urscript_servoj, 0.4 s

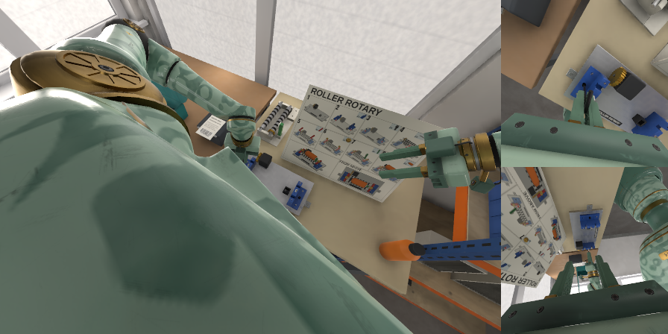R joints 64 18 -59 78 -117 107 78, 447 -2 288, -33 57 -75, -87 -50 0, 41. L joints 54 72 -98 123 -147 73 81, 263 326 88, -1 0 -100, 65 -76 0, 4. Torso joints 494. Base. Head 50 62. Camera 67 50 663, 30 36 -88, 77 -64 0
servoj([1.1089, 0.3176, -1.0231, 1.3532, -2.0452, 1.8731, 1.3670]) # right
rq_move(161) # right
servoj([0.9401, 1.2646, -1.7018, 2.1516, -2.5606, 1.2750, 1.4182]) # left
rq_move(245) # left
set_torso([0.494])
set_base([0.000, 0.000, 0.0000])
set_head([0.8761, 1.0816])

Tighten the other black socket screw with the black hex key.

servoj([0.7822, 1.2698, -1.5251, 2.1502, -2.5845, 1.3096, 2.2874]) # left
rq_move(255) # left
set_base([0.000, 0.000, 0.0002])
